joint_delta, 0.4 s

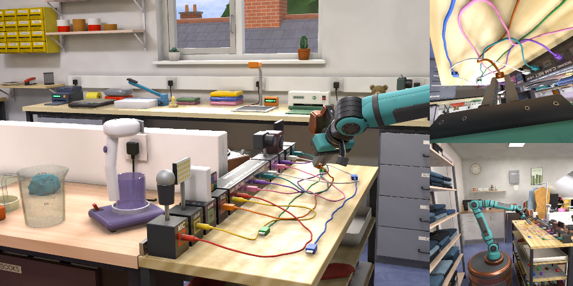R joints -20 -24 128 -42 50 66, 525 44 99, 63 -32 -70, 45 89 -1, 16. Base. Camera -344 1385 471, 68 -70 -19, -72 -69 -3

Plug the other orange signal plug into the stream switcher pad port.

R437510498586393331484 B500500500
